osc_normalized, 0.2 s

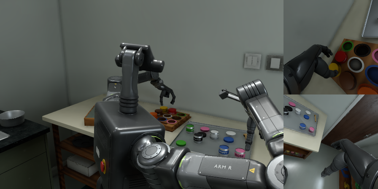R 416 -186 231, 0 0 -100, 94 34 0, 96, tips 15 -12 123, 21 106 124, 4 106 125, -13 107 122, -28 104 102. L 504 664 89, 0 0 -100, -100 -2 0, 59, tips 16 -10 125, 24 -83 125, 7 -83 125, -10 -41 58, -22 -40 53. Base. Camera -221 -781 646, 34 89 -29, 93 -36 -1

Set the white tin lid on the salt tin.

[-0.001, -0.002, 0.000, 0.000, 0.000, 0.000, -1.00, 0.000, 0.000, 0.000, 0.000, 0.000, 0.000, 0.000, 0.000, 0.000, 0.000, 0.000, 0.000, 0.000, 0.000, 0.000, 0.120, -0.260, 0.014, 0.000, 0.000, 0.000, -0.22, -0.007, -0.008, 0.000, 0.000, 0.006, 0.000, 0.000, 0.006, 0.000, 0.001, 0.003, 0.030, 0.005, 0.006, 0.022, 0.000, 0.000, 0.000]
